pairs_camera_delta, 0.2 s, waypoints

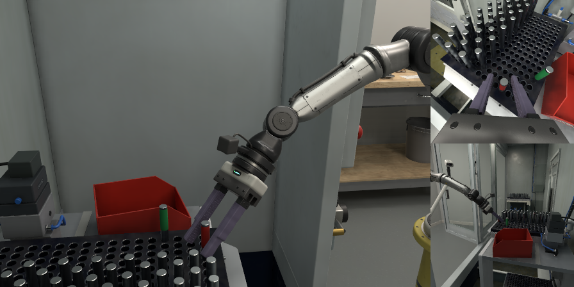R -25 162 659, -57 81 -12, -59 -30 75, 40. Camera 1431, 0 -93 -37

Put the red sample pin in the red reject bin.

position x=+0 y=+0 z=+0 rotation rx=-0.3 ry=-0.2 rz=+0.0
